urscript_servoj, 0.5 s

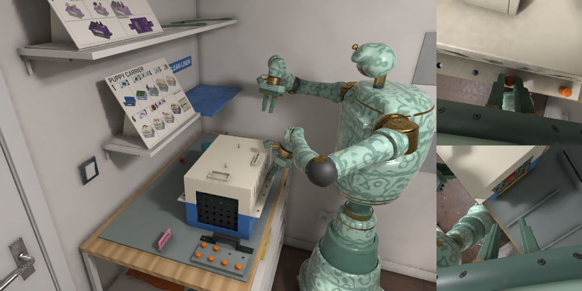R joints 87 43 -54 110 -140 137 143, 444 -182 1242, 16 19 -97, 77 -64 0, 31. L joints 82 32 -92 119 85 -97 104, 433 74 1036, 37 -10 -92, -27 -96 0, 17. Torso joints 424. Base. Camera 564 1175 1728, 8 -89 -45, -100 -8 -1
servoj([1.5120, 0.7456, -0.9415, 1.9167, -2.4443, 2.3890, 2.5042]) # right
rq_move(184) # right
servoj([1.4319, 0.5549, -1.6098, 2.0806, 1.4911, -1.7008, 1.8158]) # left
rq_move(217) # left
set_torso([0.424])
set_base([0.000, 0.000, 0.0000])

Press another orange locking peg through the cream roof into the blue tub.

servoj([1.5132, 0.7435, -0.9433, 1.9120, -2.4448, 2.3885, 2.5022]) # right
servoj([1.4034, 0.5525, -1.6207, 2.0667, 1.4541, -1.6846, 1.8067]) # left
rq_move(255) # left
set_base([0.000, 0.000, 0.0001])
